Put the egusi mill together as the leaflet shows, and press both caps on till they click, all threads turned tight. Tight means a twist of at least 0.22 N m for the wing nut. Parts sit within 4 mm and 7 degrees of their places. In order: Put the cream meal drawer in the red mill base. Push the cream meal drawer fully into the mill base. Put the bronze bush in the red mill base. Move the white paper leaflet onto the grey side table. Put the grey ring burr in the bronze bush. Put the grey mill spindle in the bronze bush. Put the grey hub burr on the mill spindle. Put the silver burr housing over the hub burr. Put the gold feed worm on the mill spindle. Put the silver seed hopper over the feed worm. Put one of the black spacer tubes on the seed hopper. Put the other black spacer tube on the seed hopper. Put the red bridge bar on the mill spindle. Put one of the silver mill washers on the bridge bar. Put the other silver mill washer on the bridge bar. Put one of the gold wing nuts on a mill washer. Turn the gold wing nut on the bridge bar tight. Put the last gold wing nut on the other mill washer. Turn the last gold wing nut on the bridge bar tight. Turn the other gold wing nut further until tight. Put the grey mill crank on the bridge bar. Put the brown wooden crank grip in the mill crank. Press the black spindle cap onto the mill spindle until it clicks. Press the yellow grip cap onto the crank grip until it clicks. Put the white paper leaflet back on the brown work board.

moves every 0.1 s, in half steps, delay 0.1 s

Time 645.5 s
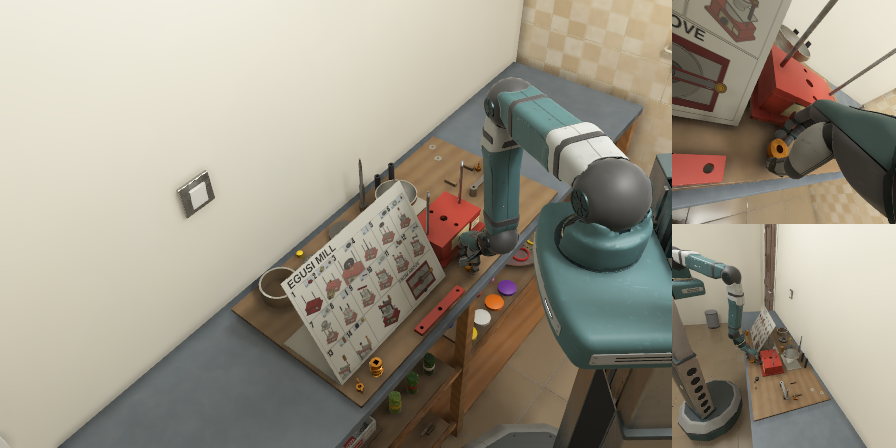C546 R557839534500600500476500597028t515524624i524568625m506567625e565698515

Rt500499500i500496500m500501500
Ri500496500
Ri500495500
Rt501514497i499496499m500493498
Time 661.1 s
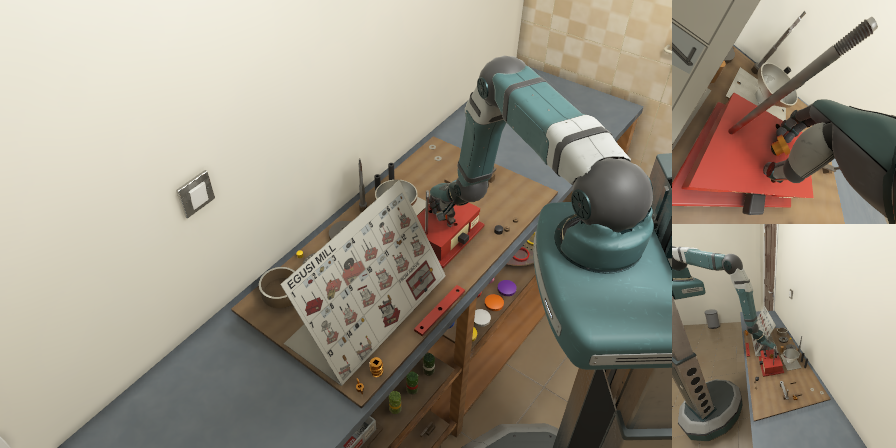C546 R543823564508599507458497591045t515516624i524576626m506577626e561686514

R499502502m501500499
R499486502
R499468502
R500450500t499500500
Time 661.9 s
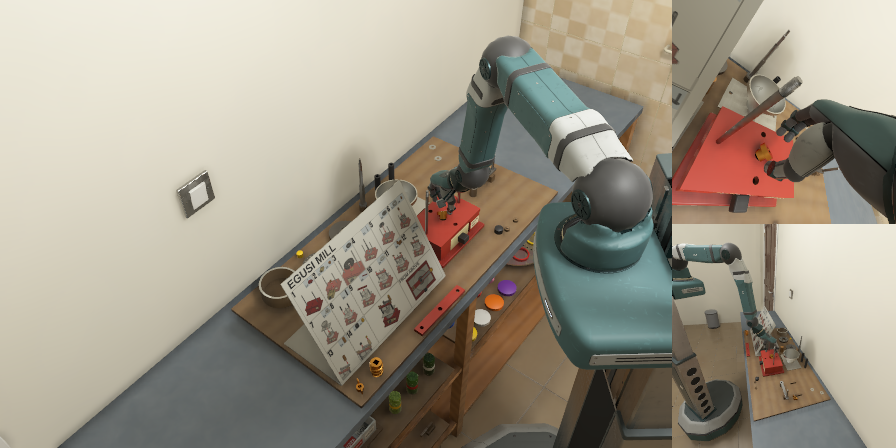C546 R543810564508599508458496591043t515518624i524576626m507577625e561674514

hold
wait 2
Rt500498500i499502500m499499500
Rt500491502i498510502m499488494
Rt500481501i495520501m498475479
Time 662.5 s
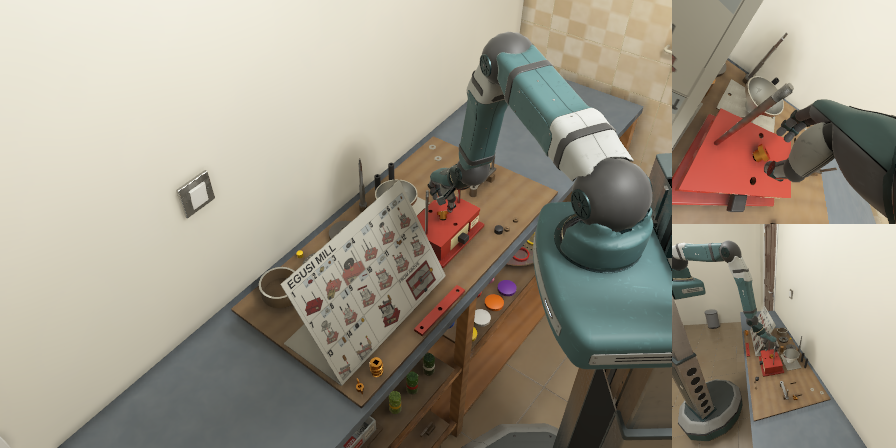C546 R543810564508599508458496591044t515517624i524577626m506576625e561673514

Rt500475499i493524498m499470461
Rt500478497i494519496m501480457
Ri496511497m501491475
Rt500494499m501499489
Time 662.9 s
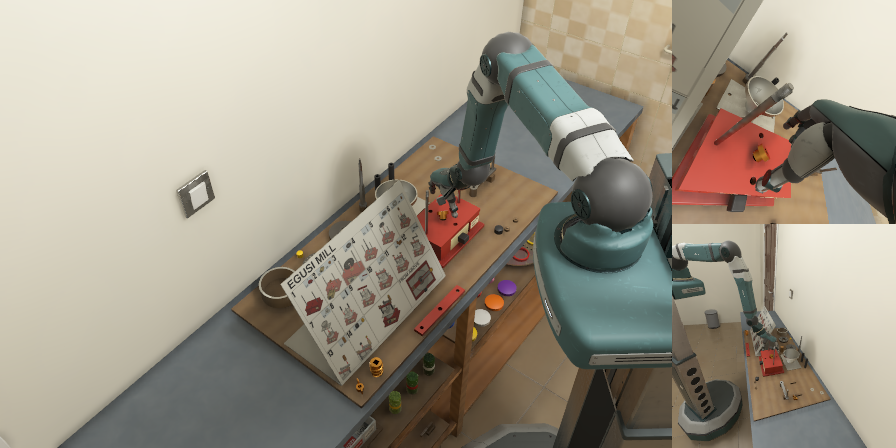C546 R543810564508599508458496591067t515491624i517603624m506544581e561673514

Ri499501500m500500496
Rt500502501i499498501
R493486503500498500500t500512502i499488502m500500498
R482462505498496499500t500513502i500489502
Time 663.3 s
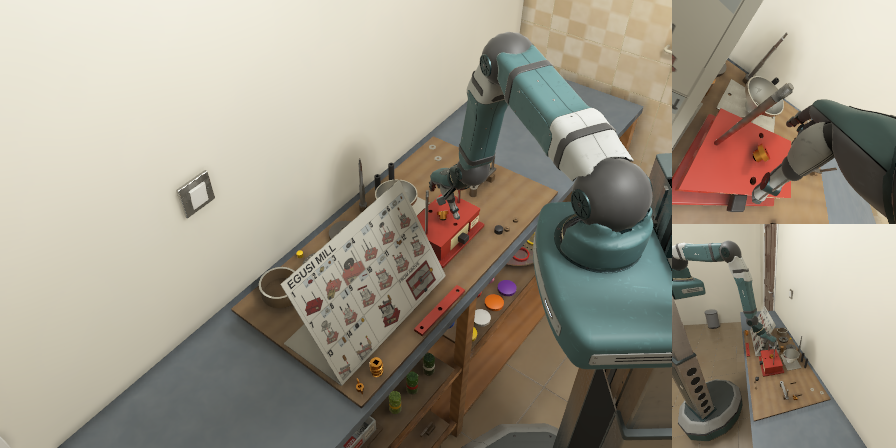C546 R543809565508599508457496590067t515491624i515602625m506544575e561672513

R471434507500492497500t500513500i500489500
R459410510500490497500t500510499
R453396511500488497500t500509499i500498498
R449388513498488496500t500506500i500493499
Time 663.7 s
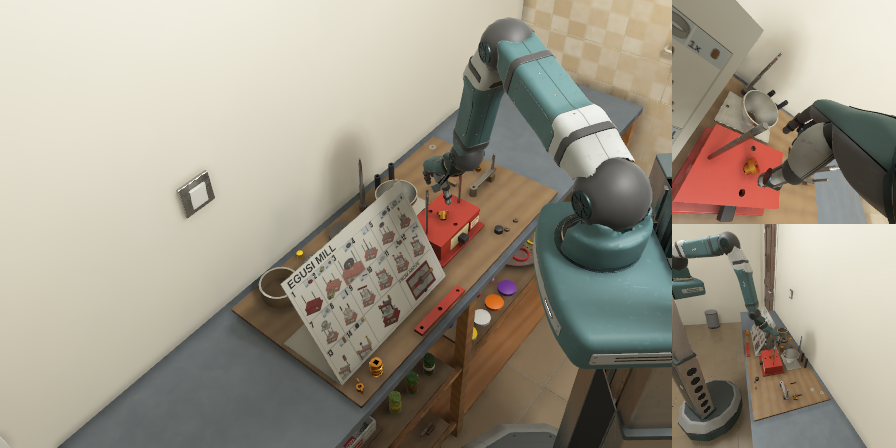C546 R536794566509599508452497588046t515505624i515590626m506544574e558657508

R449390513498488496500t500506500i500495500
R453400511500490497500i500495500
R463418508498492499500t500501500i500499500
R472442505498494499500t501511499i501488499m500500498
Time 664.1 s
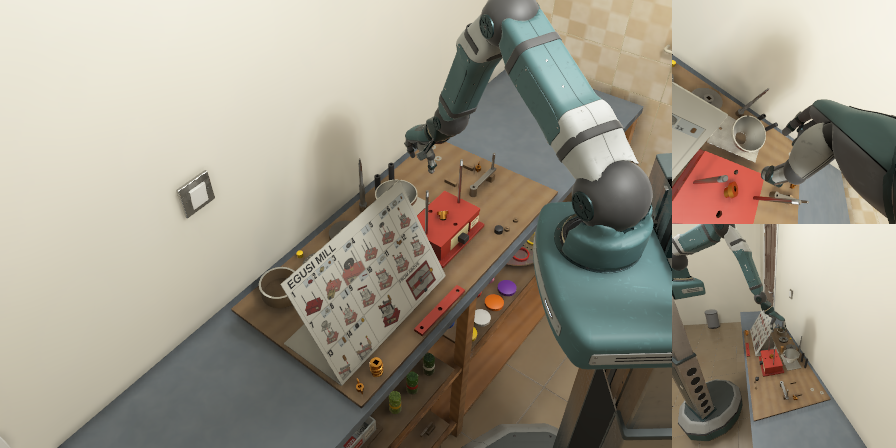C546 R526772569511599508445499584038t515511624i515584625m506544574e557643501

R482466505t500500501i500499500m500500499
R493486503t501514499i501485499m500500498
Rt499496500i499503500m500500501
hold
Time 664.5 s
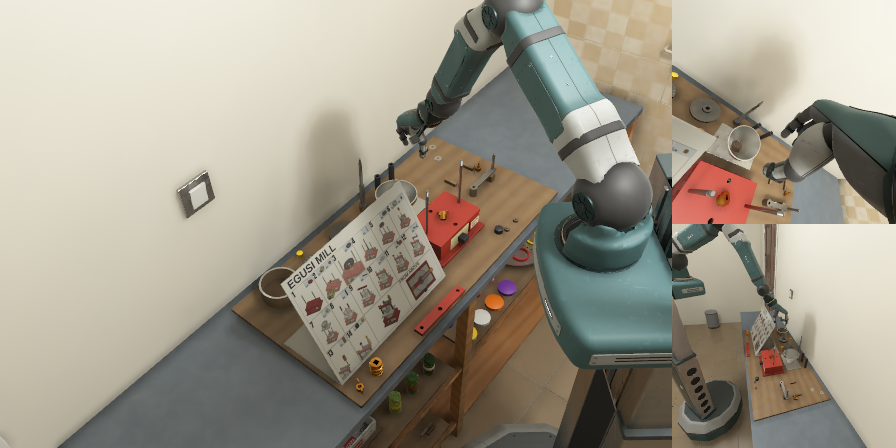C546 R523766569511599508444500583025t516519624i516575625m506544573e557640499

hold
Rt500496500
B500500506
B500500517
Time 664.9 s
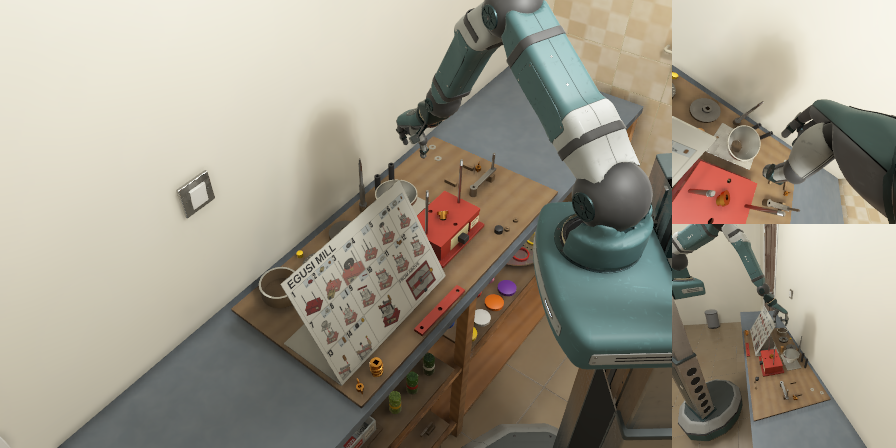C546 R523766569511599508443500582034t515513624i515581625m506544574e557640499

B500500530
R497500498 B500500540
B500500549
B500500557
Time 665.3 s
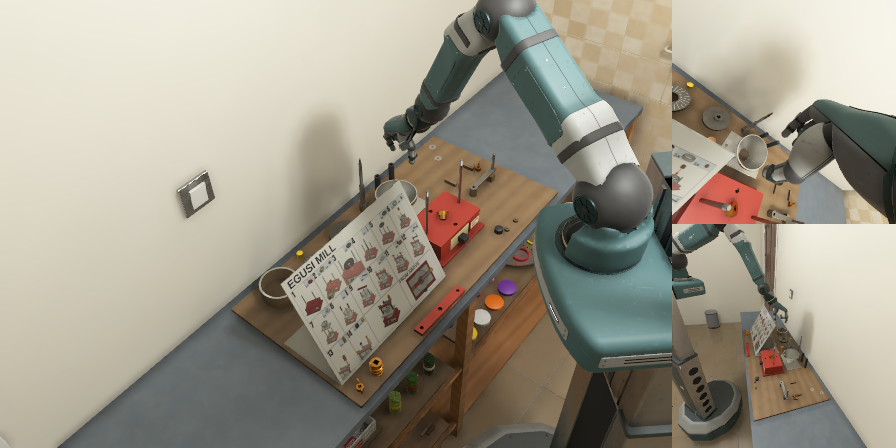C546 R508766560510599509435500576035t515513624i515581625m506544574e549640493

B500500565
R499500499 B500500571
R499500499500498500500 B500500577
B500500580
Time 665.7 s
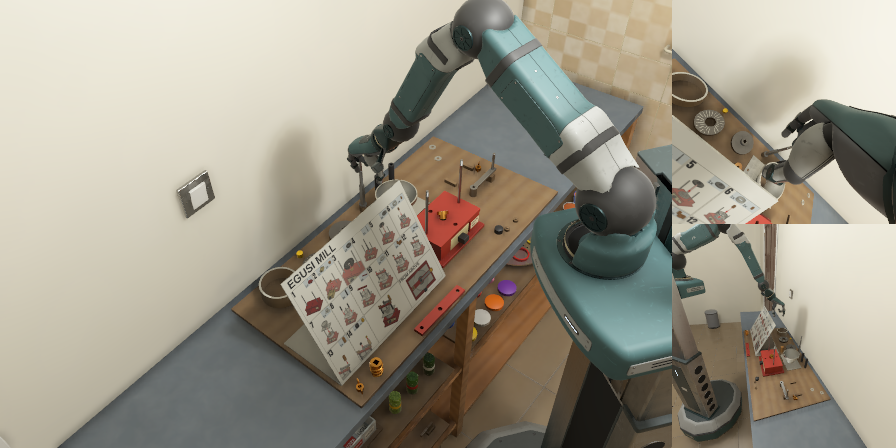C546 R487766541508599511422500563035t515513624i515581625m506544574e538640481

B500500581
R502500499500500500500 B500500581
B500500580
R499500498 B500500578
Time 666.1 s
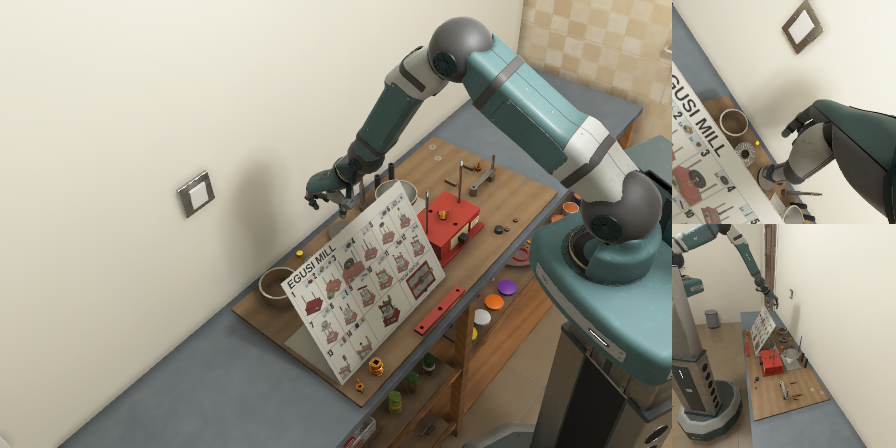C546 R465766511506599513409500542035t515512624i515581625m506544574e528640465

B500500574
B500500568
B500500560
R500498502 B500500551
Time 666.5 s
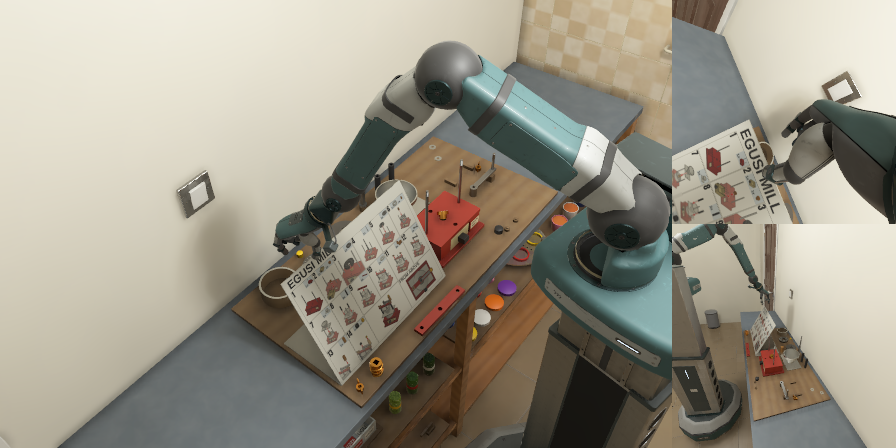C546 R451766480503599514402500522035t515512624i515581625m506544574e523640450

B500500542
B500500533
R500500500 B500500522
B500500511
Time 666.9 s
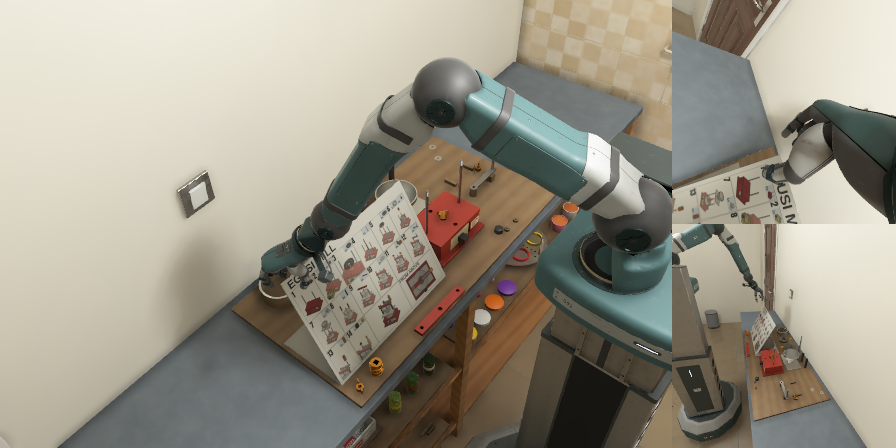C546 R446766463501599514401500511035t515512624i515581625m506544574e522640442

R500500502 B498500502
B493500499
B485500499
B477500500
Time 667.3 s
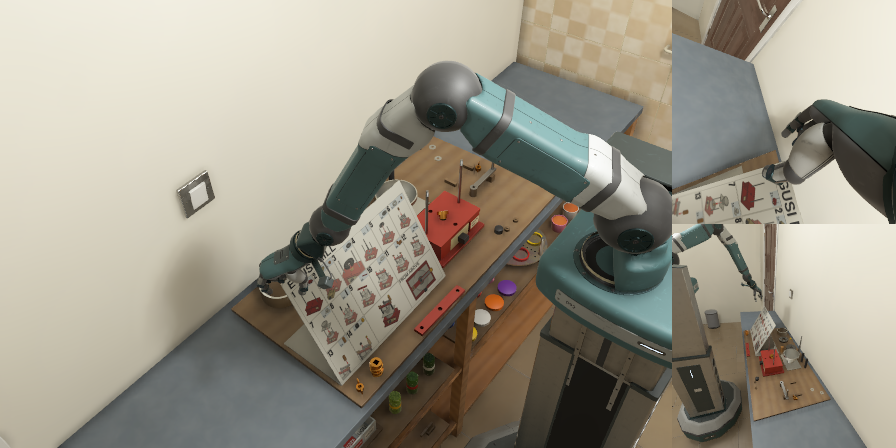C546 R447766463501599514400500510035t515512624i515581625m506544574e524640444

B471500500
B464500499
B458500499
B452500499
